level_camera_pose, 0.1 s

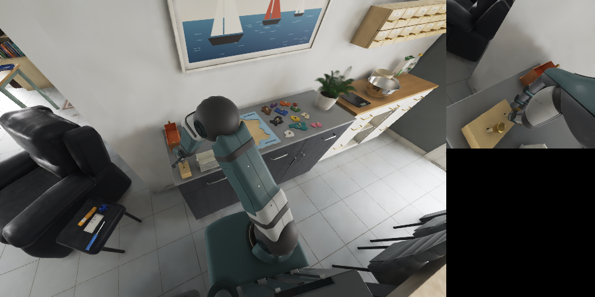R -239 713 477, 0 100 0, -67 0 74, 6, tips 15 34 125, 22 53 126, 5 57 126. Base. Head -12 52. Camera 809, 0 78 62, 100 0 0
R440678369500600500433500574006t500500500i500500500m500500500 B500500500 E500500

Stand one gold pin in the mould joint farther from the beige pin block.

R440678369500600500433500574000t500509498i499499498m500497499
